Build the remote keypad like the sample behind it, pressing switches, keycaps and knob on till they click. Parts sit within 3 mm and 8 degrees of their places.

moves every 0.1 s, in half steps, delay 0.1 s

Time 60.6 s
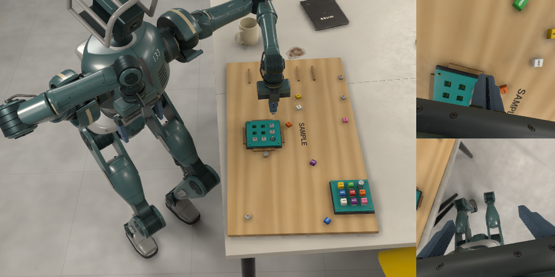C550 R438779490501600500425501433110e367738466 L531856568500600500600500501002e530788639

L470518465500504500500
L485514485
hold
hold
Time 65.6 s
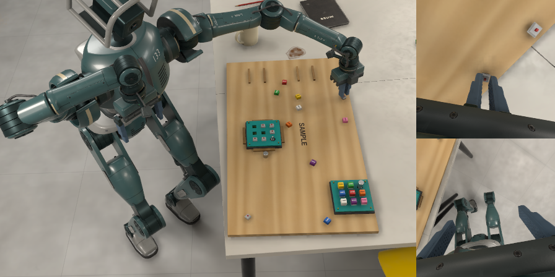C550 R438779490501600500425501433110e367738466 L602863595500600500590500544009e536790626

L499508498
hold
hold
L500502500500500500491
hold
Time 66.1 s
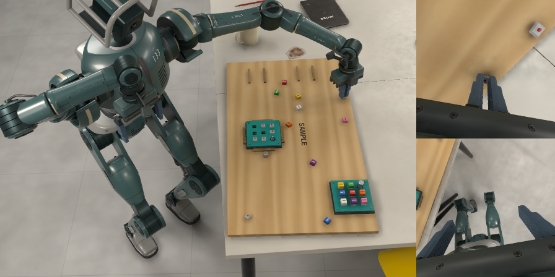C550 R438779490501600500425501433110e367738466 L602864595500600500590500544009e536791626

hold
hold
hold
hold
L500482500
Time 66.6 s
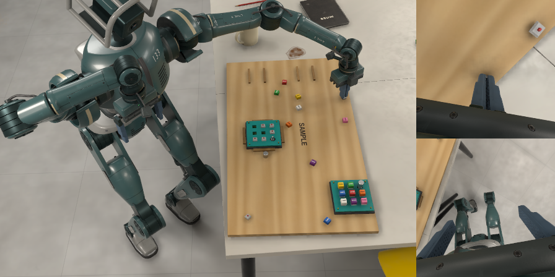C550 R438779490501600500425501433110e367738466 L602864595500600500590500544002e536791626

L495462498
L477458488500504500500
L456468478500508500500
L428482463500510500500
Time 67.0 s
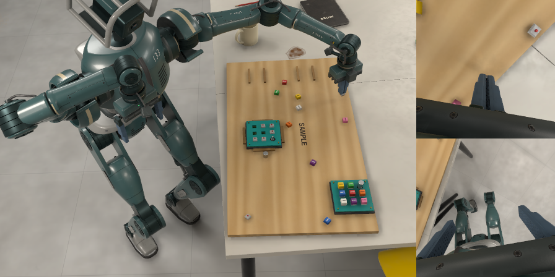C550 R438779490501600500425501433110e367738466 L595856591500600500591500541002e534788631

L406492453500514500500
L397498446500518500500
L391500442499520503500
L391502442499522503500
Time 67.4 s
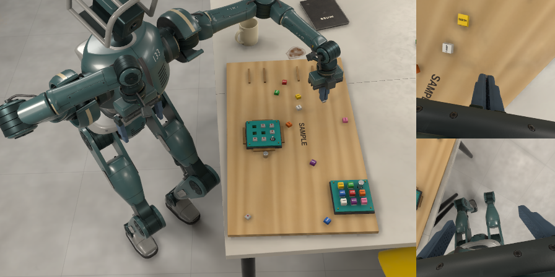C550 R438779490501600500425501433110e367738466 L575856580500600500595500530002e530787639

L391502442501522502500
L389500443501522502500
L391500442499522503500e509496485
L391502442498520501500e516494476
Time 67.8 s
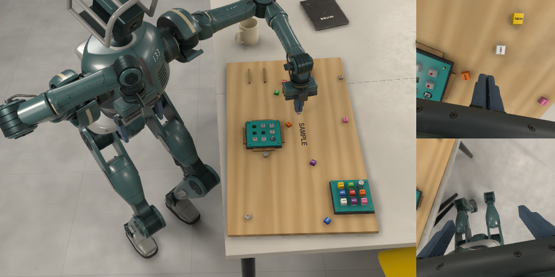C550 R438779490501600500425501433110e367738466 L551856568500600500599500513002e531787639

L391502442500520500500
L402502448500516500500
L416504455501512502500
L439514469499508503500
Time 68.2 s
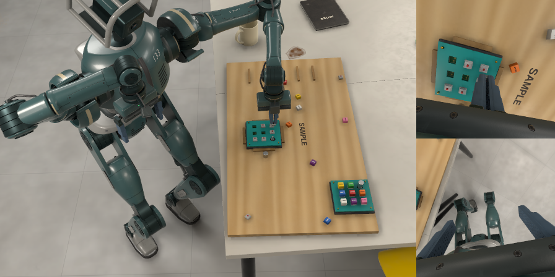C550 R438779490501600500425501433110e367738466 L530856556500600500600500501002e535787630

L461520480498506501500
L483514490
hold
hold
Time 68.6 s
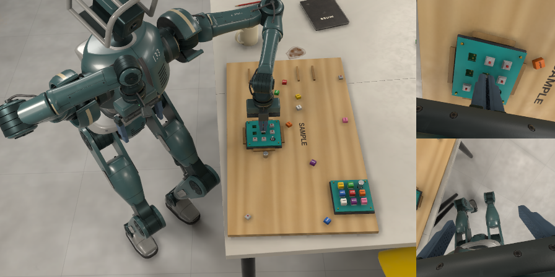C550 R438779490501600500425501433110e367738466 L525859553499600499600500499002e536788626

hold
L502502499
L502506499
L500510500503500501500
L500512500
L500516500
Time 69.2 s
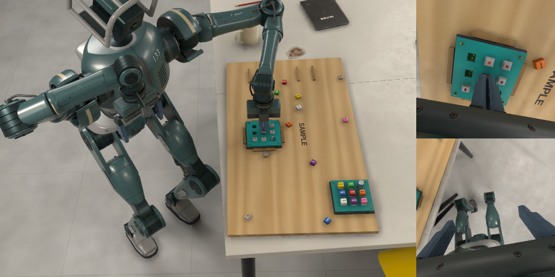C550 R438779490501600500425501433110e367738466 L525860553499600500600501499002e536789625

L500520500
L500524500
L501534502
L500534500
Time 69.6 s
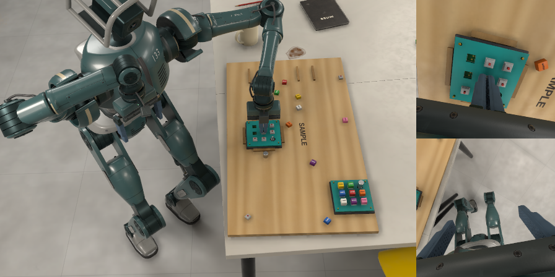C550 R437779490501600500426501433110e367738466 L525862553500600500600500499002e536789625

hold
hold
hold
L501518502
L501504502501500502510
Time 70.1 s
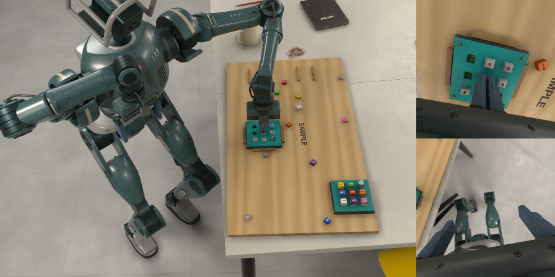C550 R437779490501600500425501433110e367738466 L525862553500600500600500499002e536789625

L500502500500500500508
L500502500
hold
L500500500
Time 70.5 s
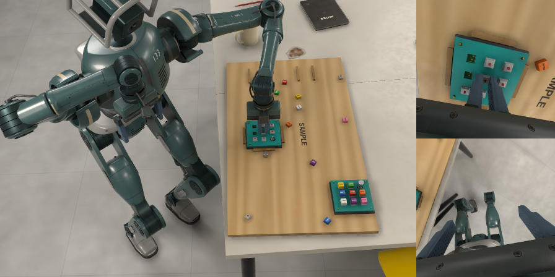C550 R438779490501600500425501433110e367738466 L525862553500600500600500499011e536789626

L500490500
L498478496500498500515
L494476475500494500500e508488477
L489480448500488500500e514488442
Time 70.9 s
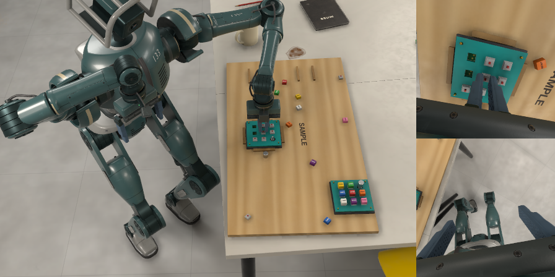C550 R438779490501600500425501433110e367738466 L525859552500600500600500500017e537788624

L484488417500482500500
L478494396500476500500
L473498385500470500500
L473500381500466500500
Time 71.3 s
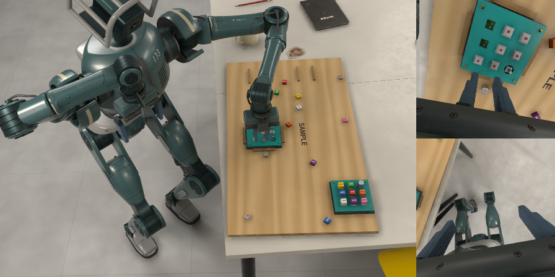C550 R438779490501600500425501433110e367738466 L521856533499600500599500515025e540788601

L473500379500464500500
L473502379499464498500
L473500379497464499500e465502387
L475500380497464499500
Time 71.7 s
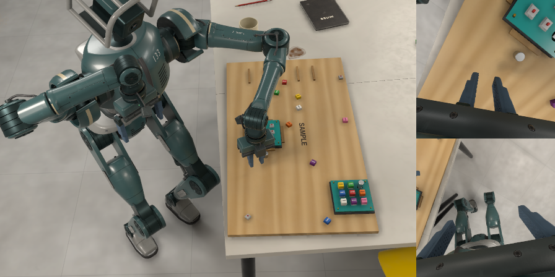C550 R438779490501600500425501433110e367738466 L515856507500600501591500541025e534789575

L475500380497464499500
L474502383500468500500
L477502390500474500500
L481508404497478499500
